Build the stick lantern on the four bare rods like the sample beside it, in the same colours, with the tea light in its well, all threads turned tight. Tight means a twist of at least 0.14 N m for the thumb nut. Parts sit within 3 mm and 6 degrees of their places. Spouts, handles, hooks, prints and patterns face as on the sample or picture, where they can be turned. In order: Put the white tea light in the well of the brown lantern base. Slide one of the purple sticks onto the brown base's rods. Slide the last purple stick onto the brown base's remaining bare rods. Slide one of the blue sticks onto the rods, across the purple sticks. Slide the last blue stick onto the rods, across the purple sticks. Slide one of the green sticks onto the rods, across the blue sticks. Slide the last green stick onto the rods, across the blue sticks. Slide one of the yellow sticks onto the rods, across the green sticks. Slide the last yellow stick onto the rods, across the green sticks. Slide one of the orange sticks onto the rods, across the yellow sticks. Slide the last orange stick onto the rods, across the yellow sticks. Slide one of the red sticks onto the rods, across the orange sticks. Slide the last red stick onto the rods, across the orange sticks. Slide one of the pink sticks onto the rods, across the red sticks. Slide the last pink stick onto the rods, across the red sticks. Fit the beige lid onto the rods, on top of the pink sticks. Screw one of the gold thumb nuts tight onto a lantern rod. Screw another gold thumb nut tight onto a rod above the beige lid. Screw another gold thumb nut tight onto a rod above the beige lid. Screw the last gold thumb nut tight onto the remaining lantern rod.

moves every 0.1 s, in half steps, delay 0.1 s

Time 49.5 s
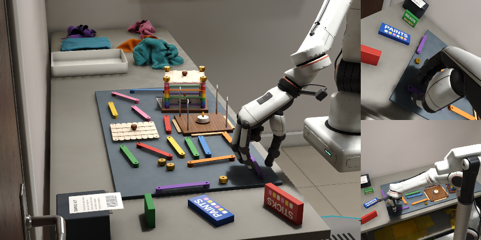C521 R552666605502600500402502482028t521542676i534591678m509591678r486558594l470556585e630553695

hold
hold
R500512503498502499500
R500524503
R502528501
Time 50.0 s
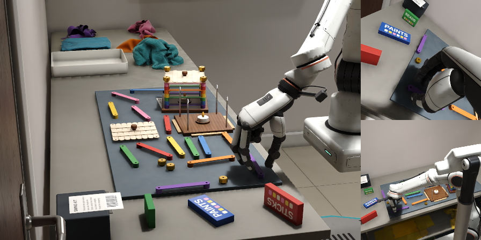C521 R552668606502600500402502483028t521542676i534591678m509591678r486558594l470556585e630553695

R500520500
hold
R500502503
hold
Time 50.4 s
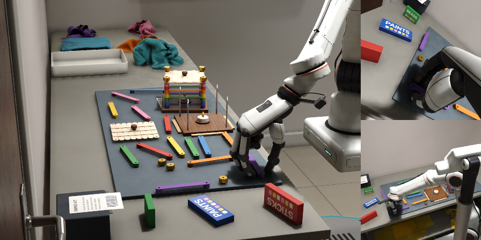C521 R552671605502600500402502483028t521542676i533590678m509591678r486558594l470556585e629554693

hold
Rt500505500i500497500m500496500
hold
Ri500496500m500495500
Rt500504500i500496500m500495500
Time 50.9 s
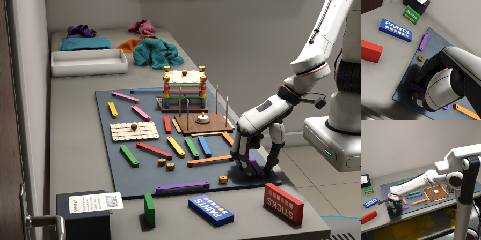C521 R552671605502600500402501483022t522545676i533589678m509588678r486558594l470556585e629554693

Rt500504500i500495500m500496500
Ri500495500m500495500
Rt500504500i500494500m500495500
Rt499499500i500493499m500501500
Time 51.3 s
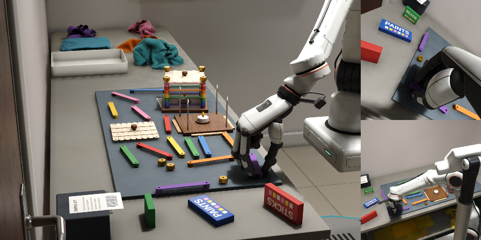C521 R551671605501600500402501483015t522549677i534587679m509583678r486558594l470556585e629554693

Ri500492499
Rt500506498i499495498m500496498
Rt502517495i498492497m500491497r500500496l500500497
Rt503526492i498489496m499487495
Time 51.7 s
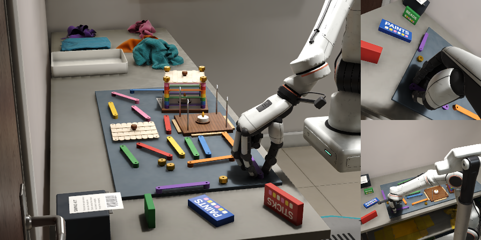C521 R551671605501600499402501483014t521548677i534583679m509584678r486558594l470556585e629554693

R502500504t503526491i498488496m499487495r500500496l501500496
R502494504r500500496l501501496
R501482508i497487495r500500496
R498468516m499486494r500500496l501501497
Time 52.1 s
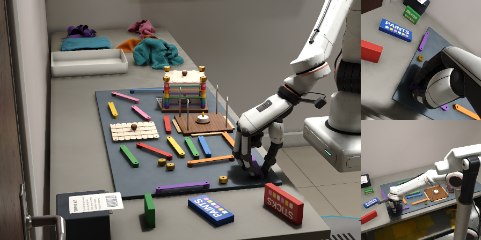C521 R552671605502600500402502483011t522551676i534583678m509582678r486557589l470556580e629554693

R491452540r500501496l500501497
R484440573
R479432596t501511496r499501496l500501497
R475432608500498500500t499489504i501504502m501504503r499499510l500498509
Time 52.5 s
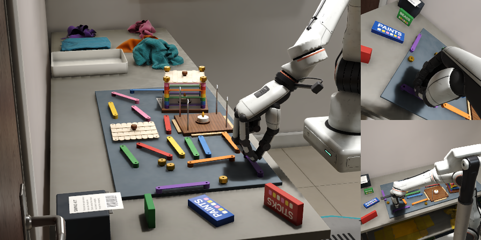C521 R550662614502600500402502483000t523563672i532577676m508573675r486558584l470558576e633551702

R474434610502498501500t499492504i501502502m501501503
R474434610t499495504i501501502
R474436610502500501500i501497501m500498501
R473442612t500504500i500495500
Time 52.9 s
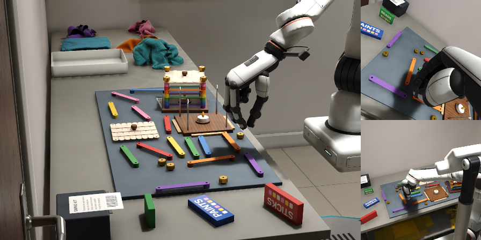C521 R545647637501600499402501481000t521555676i533579678m509575678r486557594l469556585e646551718

R483464577t500503499i500498500m500499500
R493486530t501513496i499495498m500494497r500500497l501500498
Rt502521492i498492496m499490495r500500496l501501496
R500500500500500500500t502525490i497489495m499488494l501501497
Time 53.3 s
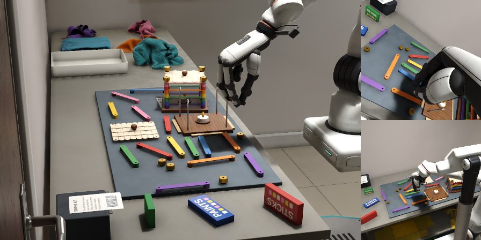C521 R541639653501600498402501481000t522559676i534575678m509573678r486557594l469556585e655552723

R504506488t502518493i498493497m499492495
R508516469t501501498i500504500m500504499r500500501l501499501
R515534439t500484501i501512501m500516501r500500503l500499502
R520548411503498500500t500479501i501516501m500516501
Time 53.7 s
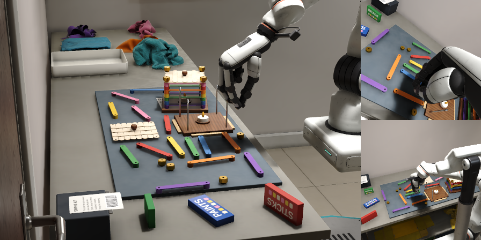C521 R542641649501600498402501482000t522562675i533575677m509573677r486557591l470556582e653552722

R525558394i501513501m500515501r500500502l500500502
R527562388m500507500
R527562391i500502500m500503500
R528560394498498499500t499500500i499500500m500499500
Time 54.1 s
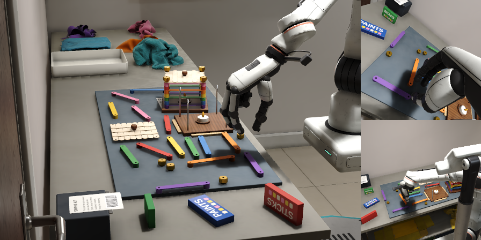C521 R547653628501600501402501481028t522542676i534591678m509591678r486557593l469556584e640550712

R522554412m500499500
R515542442t500501500
R507526470
R501508491
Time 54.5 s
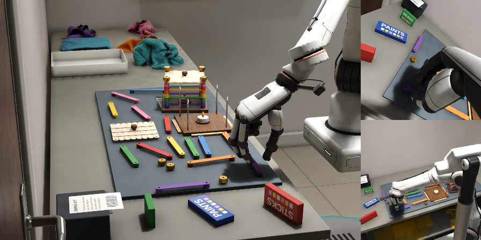C521 R551665609502600502402502480028t521542676i533591678m509591678r486557594l469556585e631552697

hold
hold
R500500503
R500510503
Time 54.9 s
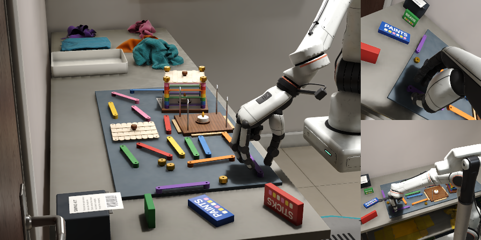C521 R552666607502600500402502480027t521542676i533591678m509591678r486557594l469556585e631553696

R501522506
R502526504
R500520503
R500510503
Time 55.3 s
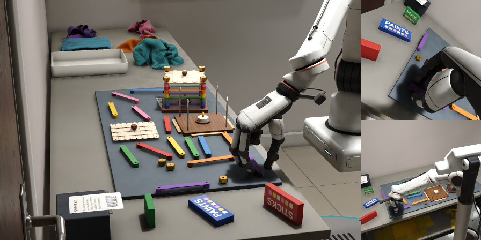C521 R552670607502600500402502480027t521542676i533591678m509591678r486557594l469556585e630553695

R500502503
hold
hold
Rt500504500i500496500m500495500
hold
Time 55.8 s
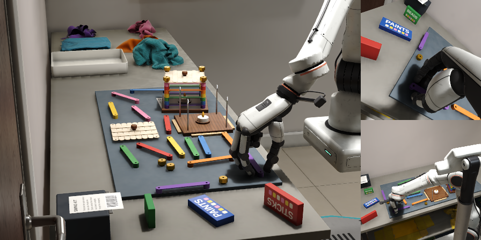C521 R552671607501600500402501480027t521542676i533590678m509591678r486557594l469556585e629553695

R500502503i500495500m500495500
Rt500503501i500494500m500495500
Rt500503500i500494499m500495500
Rt500504500i500493499m500495500
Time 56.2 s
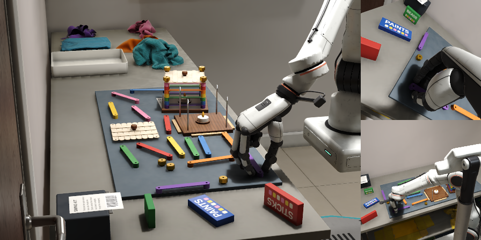C521 R551671607501600500402501480019t522546676i534588679m509585678r486557594l469556585e629553695

Rt499500500i500493499m500499500
Rm500501500
Rt500504499i499498499m500497499
Rt501512497i499496498m500494498r500501497l501500498
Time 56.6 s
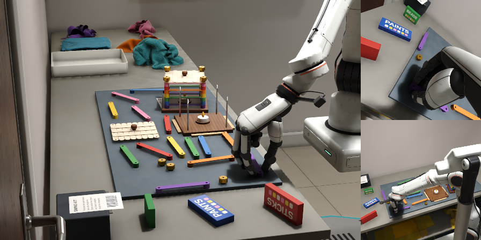C521 R551671607501600500402501480015t521547677i534583679m509582678r486557594l469556585e629553695

Rt502519494i498493497m500491496r500500496l501501496
Rt502520494i498491497m499491496r500500496
R503500502i498490497m499490496r500500496l501501496
R502496504r500500496l501501497
